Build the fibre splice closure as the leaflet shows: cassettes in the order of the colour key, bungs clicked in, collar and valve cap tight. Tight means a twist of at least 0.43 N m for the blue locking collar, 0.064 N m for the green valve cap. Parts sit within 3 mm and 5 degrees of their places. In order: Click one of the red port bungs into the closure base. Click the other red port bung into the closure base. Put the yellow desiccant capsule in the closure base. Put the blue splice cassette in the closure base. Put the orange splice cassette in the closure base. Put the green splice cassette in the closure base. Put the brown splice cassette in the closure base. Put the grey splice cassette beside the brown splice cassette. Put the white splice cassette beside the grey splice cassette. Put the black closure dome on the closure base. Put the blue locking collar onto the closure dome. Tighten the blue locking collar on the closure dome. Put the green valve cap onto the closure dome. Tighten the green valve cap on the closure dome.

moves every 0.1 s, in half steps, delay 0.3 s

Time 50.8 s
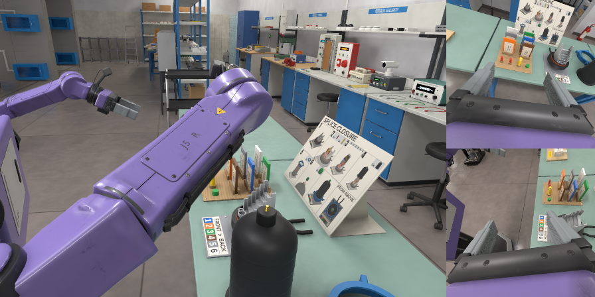C523 R485556393467553578592499540094e456552286 L427574504589544511516494401094e299580495

hold
R500496500 L500496500
R500488500e500488500 L500488500e500488500
R500476500e500476500 L500476500e500476500
R500462500e500462500 L500462500e500460500
R498450499e500454500 L500450500e502454501
R500438500e500446503 L500438500e503448503
R500440500e500446503 L500440500e503448503
R500448500e500450500 L500448500e502450501
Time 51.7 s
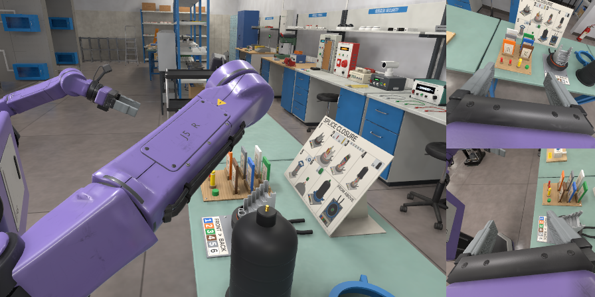C523 R485551393467553578592499540094e456547286 L427569505589544511516494401094e299574496

R500450500e500450500 L500448500e500450500
R500450500e500450500 L500450500e500450500
R500450500e500450500 L498450499e498450499
R500450500e500450500 L498452499e500452500
R500452500e500450500 L500452500e500450500
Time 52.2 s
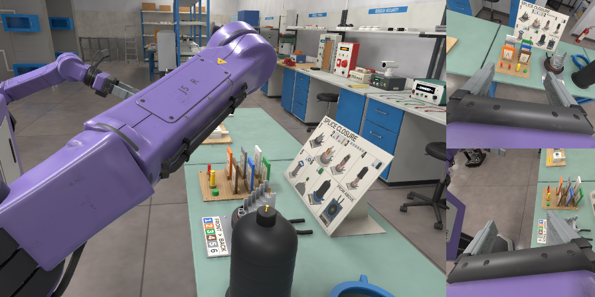C523 R485539393467553578592499540094e456535286 L427557505589544511516494401094e300563496

R500450500e500450500 L500450500e500450500
R500452500e500450500 L500452500e500450500
R500450500e500450500 L500450500e500450500
R500450500e500450500 L500450500e500450500
R498450499e500450500 L500450500e500450500
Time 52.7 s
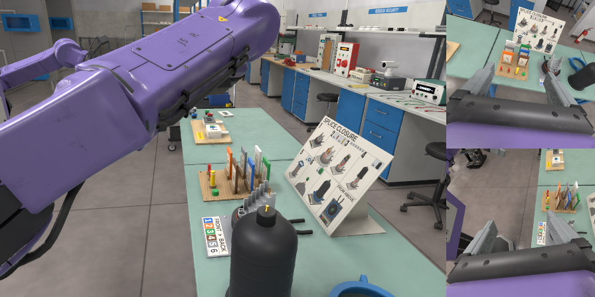C523 R485528393467553578592499540094e456525286 L427547505589544511516494401094e300553496

R500450500e500450500 L500450500e500450500
R500450500e500450500 L500450500e500450500
R500450500e500450500 L500450500e500450500
R500452500e500452500 L500450500e500450500
R500456500e500454497 L500456500e498452499
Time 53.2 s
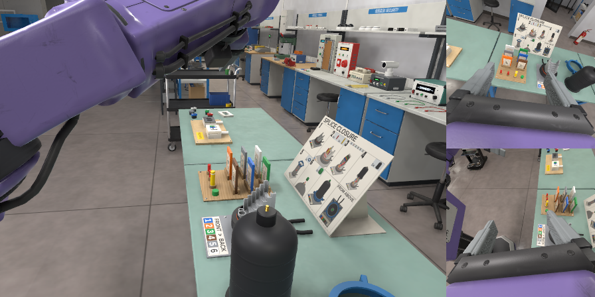C523 R485518393467553578592499540094e456516286 L427537505589544511516494401094e300544496

R500466500e500458497 L500466500e495456496
R500478500e500472497 L500480500e495470496
hold
hold
R500500500 L500498500
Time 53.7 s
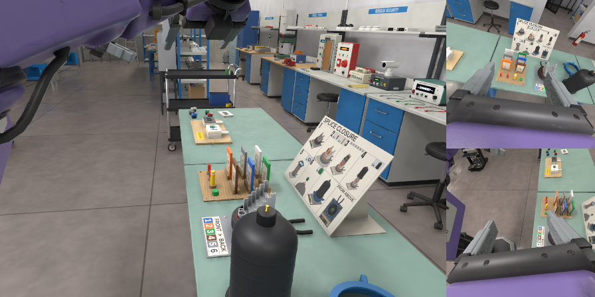C523 R485508393467553578592499540094e456504286 L427527505589544511516494401094e299532496

hold
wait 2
B500500504
B500500515
B500500531
R499498504 L497500503 B500500546
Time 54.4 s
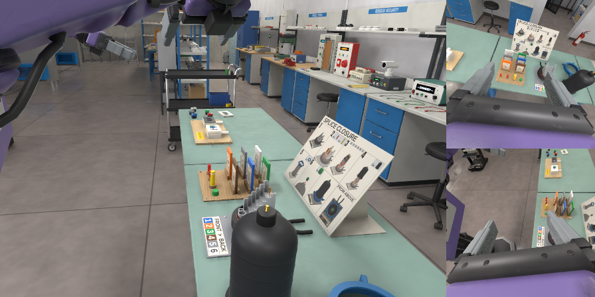C523 R485508394466553578592499540094e456504286 L426526505589544512516494401094e299532495

B500500558
L495500503 B500500568
R497500503 B500500575
B500500577
L498498499 B500500576
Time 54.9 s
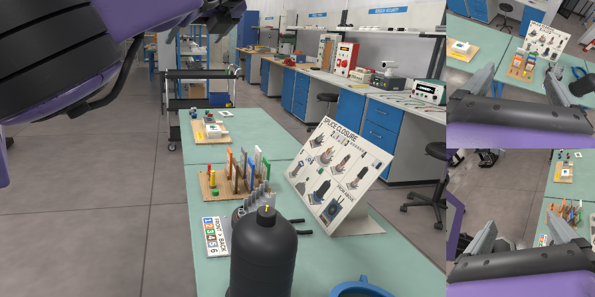C523 R481508411456553573585499553094e466504298 L408526513587544524530494405094e286532487

B500500572
B500500565
B500500554
B500500540
R503498497 L504500498 B500500525
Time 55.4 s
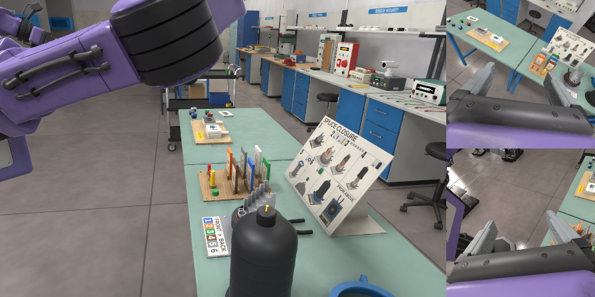C523 R467508443438553558568499573094e483504330 L370526521577544546554494416094e259532464

R504500495
L507500498 B506500502
R504500495 B516500499
B528500499
R507504511 B538500499
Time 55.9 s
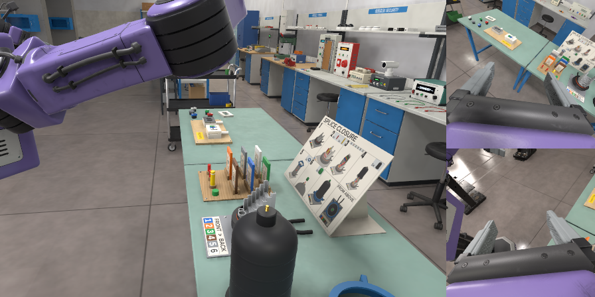C523 R460507453432553552560499580094e489504346 L355526521572544554562494422094e249532451

B547500499
B555500500
B561500500
B566500500
L500500503 B570500499
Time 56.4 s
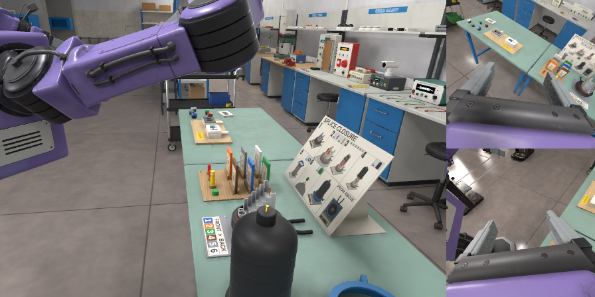C523 R472507471433553552560499580094e500504363 L367526539572544554562494422094e260532468

B572500499
B572500499
B569500500
B565500500
B559500500
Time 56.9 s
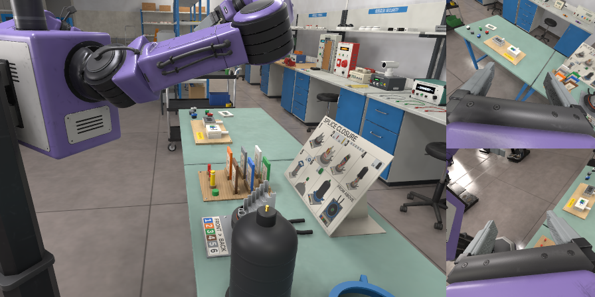C523 R489508497433553552560499580094e515504386 L384526566572544554562494422094e276532492

B553500499
L498498496 B544500499
B534500500
B523500500
B512500500
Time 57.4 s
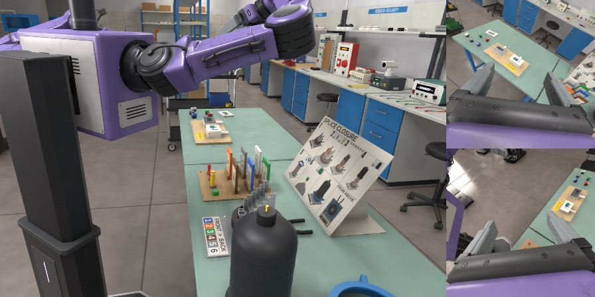C523 R508508525433553552560499580094e535504417 L403526594572544553562494422094e296532523

B504500497
B500500490
B499500478
L503500500 B500500466
R506502499 B500500456
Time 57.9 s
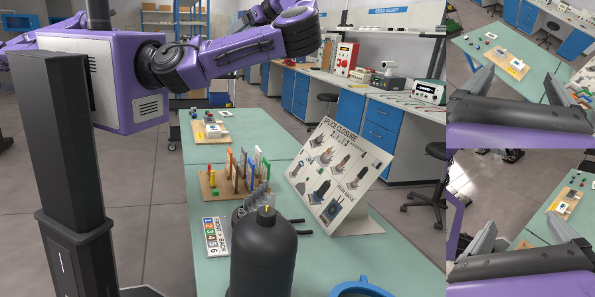C523 R511507529433553552561499579094e538504421 L407526599573544553561494421094e300532530

L507500501 B500500447
B500500438
B500500430
R500498497 B500500425
B500500421
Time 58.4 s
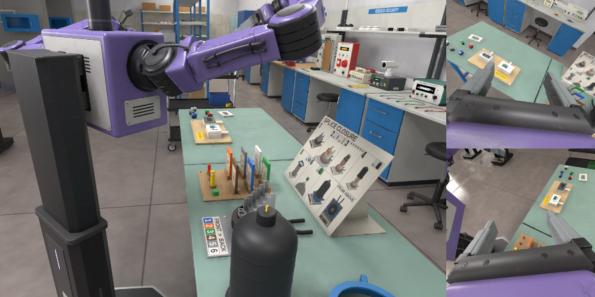C523 R523508511443553563573499568094e531504400 L431526597580544540547494412094e314532547

R501500498 L503500500 B500500418
B500500416
B500500416
B500500417
B500500421
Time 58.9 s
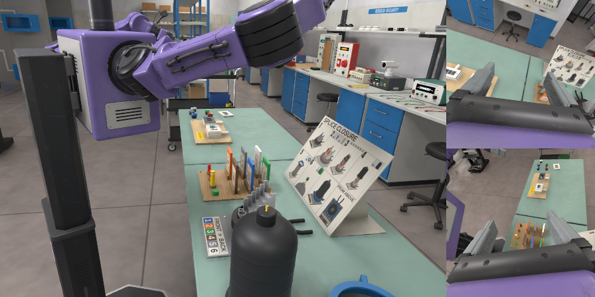C523 R534508477462553576589499545094e511504368 L471526585588544516521494402094e344532570

B500500426
B500500432
B500500439
L497500500 B500500448
B500500458
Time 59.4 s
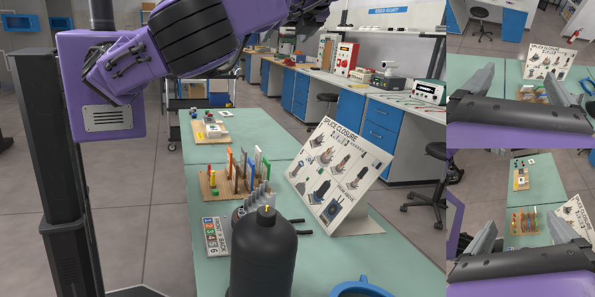C523 R536508445483553583598499521094e488504347 L501526565590544493496494400094e372531582

R500500503 L497500503 B500500469
B500500480
R501500506 L499500504 B500500491
L499500504
L497500503
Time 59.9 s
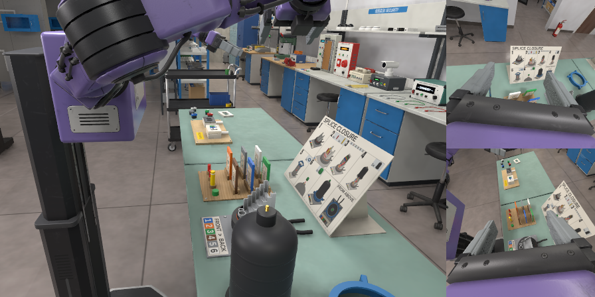C523 R532508425496552585600499505094e468504335 L517526549587544479480494402094e394532586

hold
hold
hold
hold
hold
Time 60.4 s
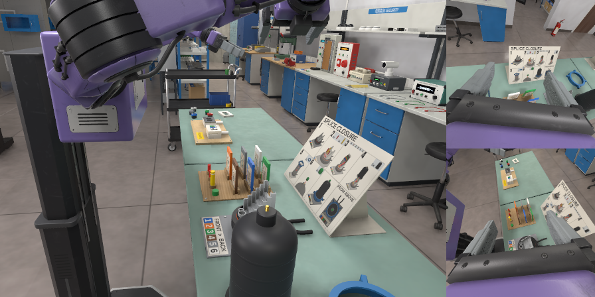C523 R532508424497553585600499504094e467504334 L518526549587544479479494402094e396532586

R507512485496514505500
R516524471492528509500
R522534458490540512500
R523536454489542514500
R523536454489542514500
R523536454489542514500
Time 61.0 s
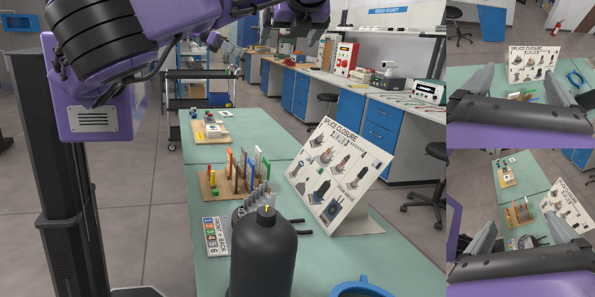C523 R534510422503555584600502495094e464506332 L518526549587544479479494402094e396532586

R521536455489542514500
R523536454487542515500
R521536453487542515500
R521538453487542515500
R521538453489542514500
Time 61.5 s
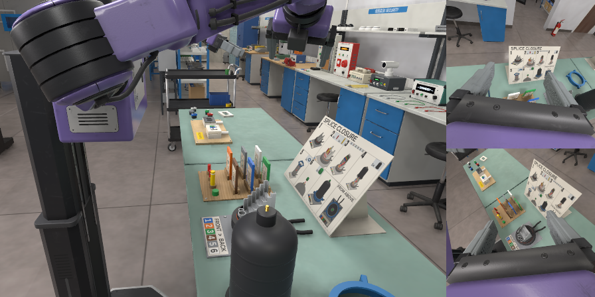C523 R538517413521562576594510466094e459510329 L518526549587544479479494402094e396532586

R521538453487542513500
R519536451487544513500
R518536453489544514500
R519536451489542514500
R519536451487542515500
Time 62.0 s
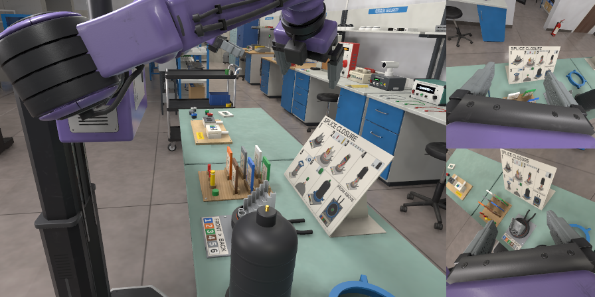C523 R543526401536572559575516436094e455514327 L518526549587544479479494402094e396532586

R518538450487542515500
R517538452487542515500
R517536452489542514500
R515536450487542513500
R515536450487542513500
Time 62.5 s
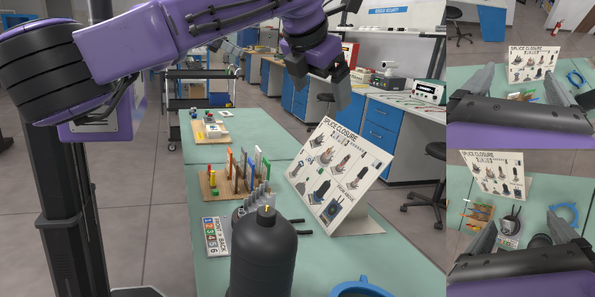C523 R547534391544581540549516414094e455514327 L518526549587544479479494402094e396532586

R515536450486542514500
R515536450487542515500
R515536450489542514500
R514536452489542514500
R512536451489544514500
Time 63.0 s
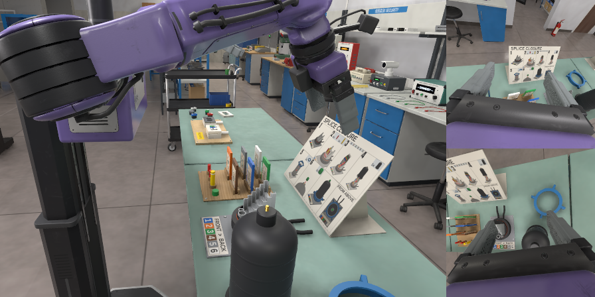C523 R550541381544587521521512403094e456513327 L518526549587544479479494402094e396532586

R512534451487544515500
R510532454489540514500
R508522468492528509500
hold
hold
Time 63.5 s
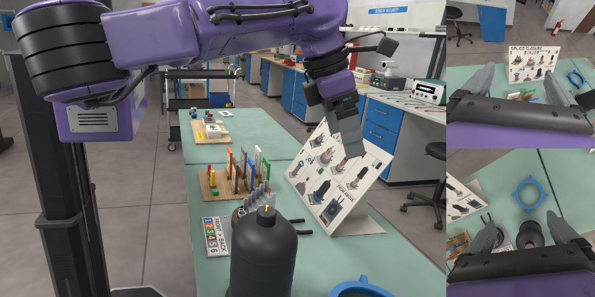C523 R553549370538593500488504401094e460509330 L518526549587544479479494402094e396532586

hold
hold
R500500500
L502514494501500506500
L506544484502498517500
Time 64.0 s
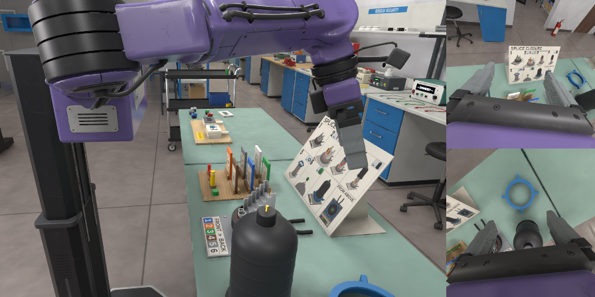C523 R554552366533594492476500403094e462507331 L518526549587544479479494402094e396532586

L510590466503496534500
L509636451505492551500
L501676436508488563500
L486700426509482567500
L465708420512476567500
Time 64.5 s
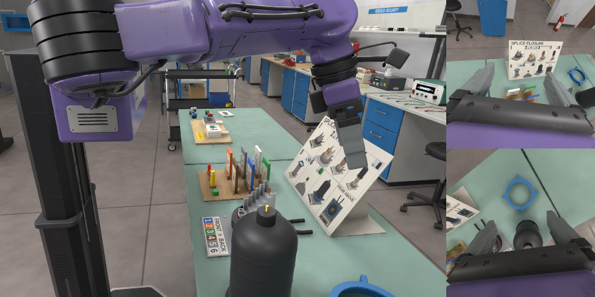C523 R554552366533594492476500403094e462507331 L519532547584551480481493402094e399530587

Re500500500 L446698414513472560500e638510500
L435676413513472550500e634534489
L429648413509472539500e619554481
L433618421506476528500e596560475
L446580440503482518500e565550478
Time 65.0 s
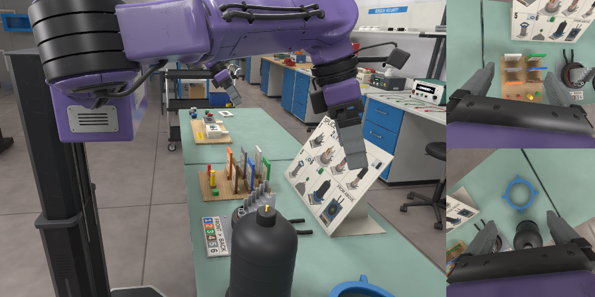C523 R554552366533594492476500403094e462507331 L515573531553585494497494400094e423526590

L464548462501488508500
L481522482
hold
L498500499
hold
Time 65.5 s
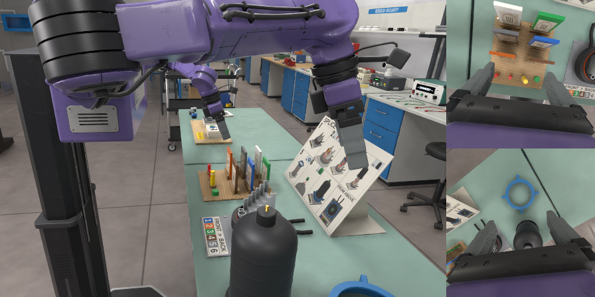C523 R554552366533594492476500403094e462507331 L502598516534594505515500401094e443537586

hold
L486532517500496503460
L471564535499492504460
L461590551499488504460
L457594555499486504470
L457596555499486504500
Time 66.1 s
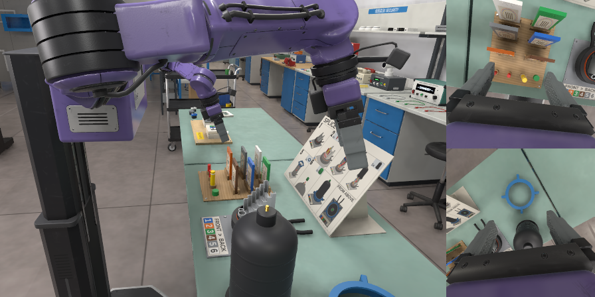C523 R554552366533594492476500403094e462507331 L502599516534594505516500401089e442537586

L458596554499486504500
L458596554499486504500
L459588549499486504500
L471562535
L485532519
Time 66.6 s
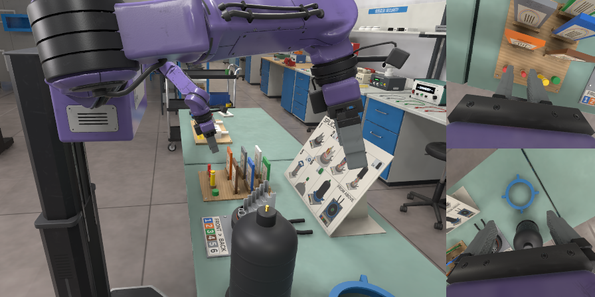C523 R554552366533594492476500403094e462507331 L493619527530595508525500403028e432539588

hold
hold
hold
L498522499
L498544499
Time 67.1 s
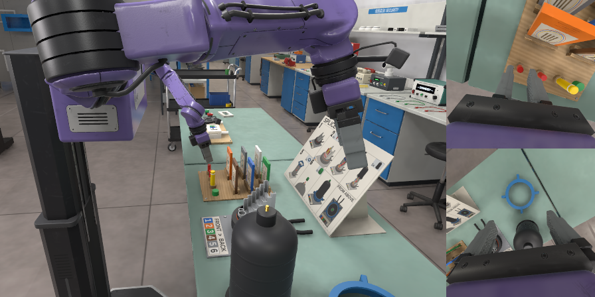C523 R554552366533594492476500403094e462507331 L488631534528596509531500405028e429539589

L498558499
L500554500e513530490
L500536500
hold
hold
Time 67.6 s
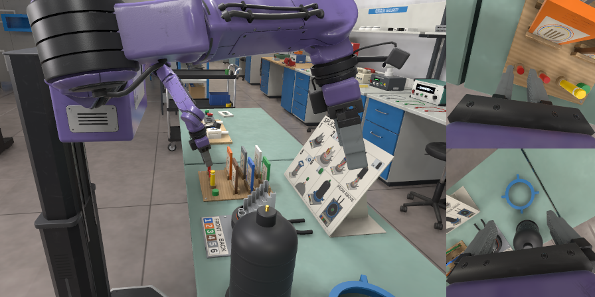C523 R554552366533594492476500403094e462507331 L487637534527596509531500405028e431542588

L500500500501500498472
hold
hold
hold
hold
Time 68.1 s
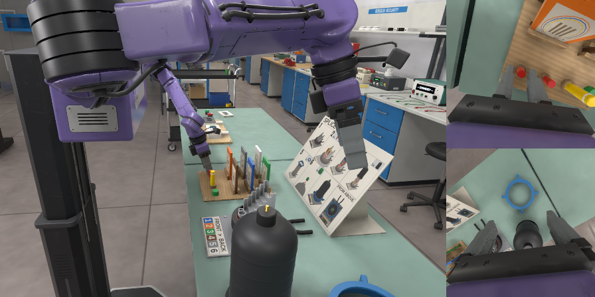C523 R554552366533594492476500403094e462507331 L487642534528596510531500405013e432545587

hold
L500472500
L503444497
L513412485
L525402469500498500500
L541410441
L554428415500496500500
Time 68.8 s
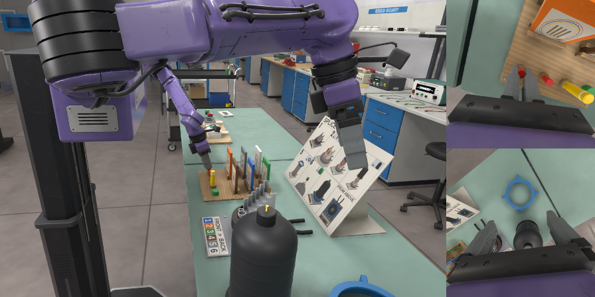C523 R554552366533594492476500403094e462507331 L488638534528595510531500405012e430543588

L552452390499496502500
L546470378e622546443
L534482370500496500500e622550427
L530488366e618548413
L528490365500496500500
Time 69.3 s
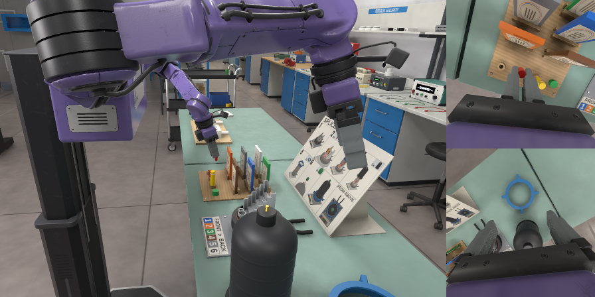C523 R554552366533594492476500403094e462507331 L497620518528596510534500406012e447545582

L528490365498496499500
L527490367
L527490367498498499500
L527490367500498500500
L525492365500496500500
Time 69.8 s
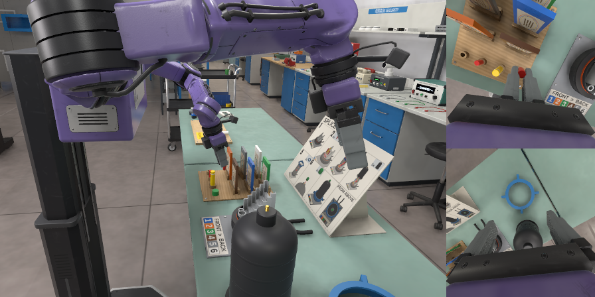C523 R554552366533594492476500403094e462507331 L503618489527596511536500407012e471553562

L525490365
L529492368498496499500
L528504381e520516384
L527522401
L522546438
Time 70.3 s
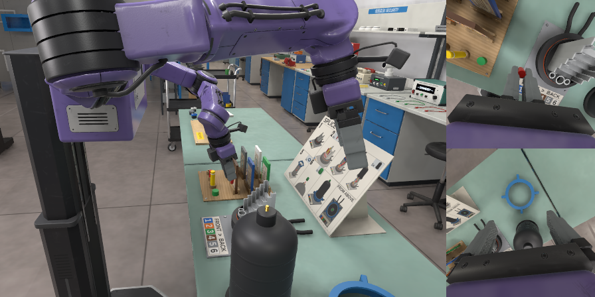C523 R554552366533594492476500403094e462507331 L509616460527596512539501408012e484555534

L519560471
L512550495
L506528502498500499500
hold
hold
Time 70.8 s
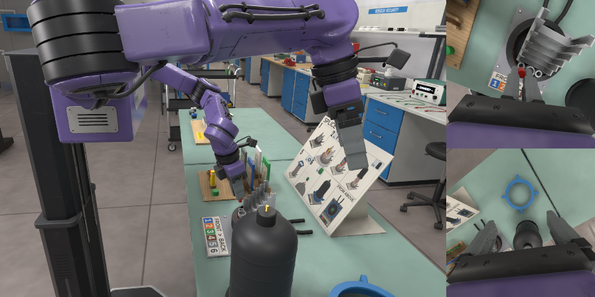C523 R554552366533594492476500403094e462507331 L514623444527596512540501408012e484561519

hold
L499506502
L499510502
L500516503
L500520500
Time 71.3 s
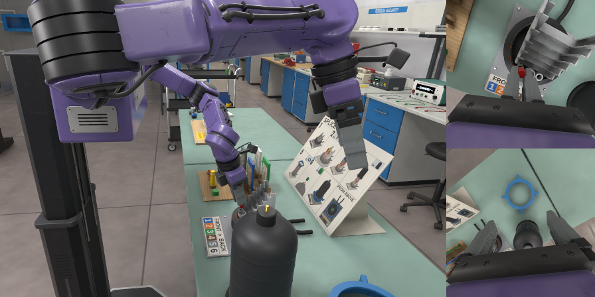C523 R554552366533594492476500403094e462507331 L514625444527595512540500408012e483561519

L500524500
L500526500
L499530502
L500530500
L500530500
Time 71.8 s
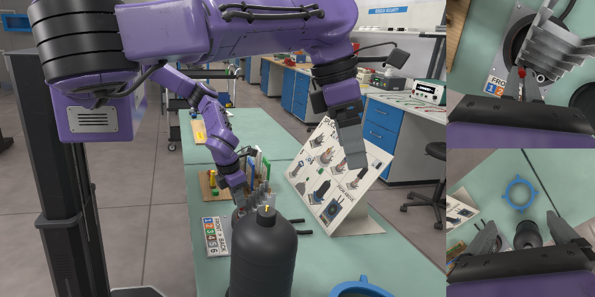C523 R554552366533594492476500403094e462507331 L514628444528595512540500408012e482563519

R503502500499500502500 L500522500
L499510502
R504502498 L499500502
L499498502
hold
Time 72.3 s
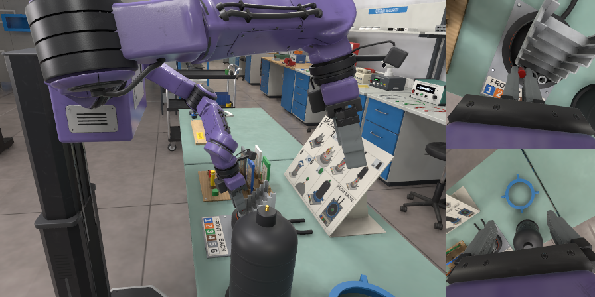C523 R554552367534594492476500403094e462507331 L514630444529595512540500408012e482564518

hold
hold
hold
L499498502500498500510
hold
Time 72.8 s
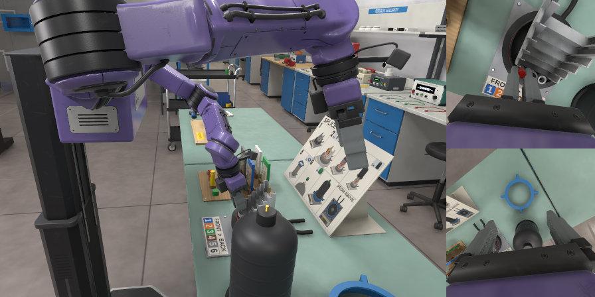C523 R554552366533594492476500403094e462507331 L515630444527595512539500408012e482564519

hold
hold
L500492500
L499458507500502500500
L493422521500504500506
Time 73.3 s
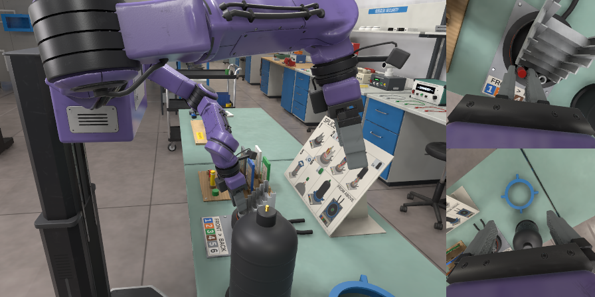C523 R554552366533594492476500403094e462507331 L514630444527595512540500408022e482563519

L483428556500508500500
L469460591502514501500
L462494619502518501500
L458508629502520501500e459496635
L457512631500522500500e445496636
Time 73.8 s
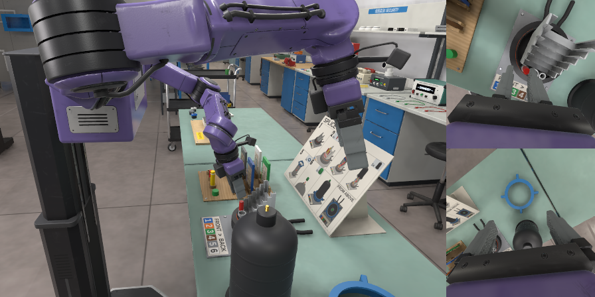C523 R554552366533594492476500403094e462507331 L512619452528595511536500407028e484558529

L456514629502522501500e432492633
L457514628502522501500
L457514628502520501500
L456514629502520501500
L457514628500520500500
